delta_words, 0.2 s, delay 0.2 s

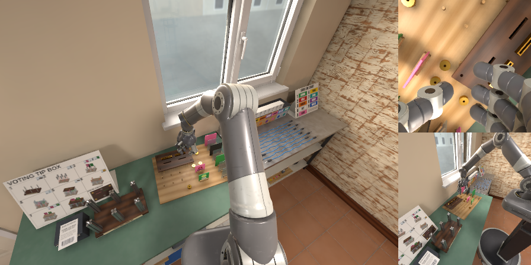R -76 778 631, -7 100 5, -80 -8 59, 21, tips 0 -26 176, 30 18 178, 0 18 178, -30 19 178. Base. Camera 963, 0 70 71, 100 0 0

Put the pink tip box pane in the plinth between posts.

R right 48 down 1 away 59 tipaway 1 cw 13 tipleft 1 close 6t500505500i500499500m500499500r500499500 B500500500
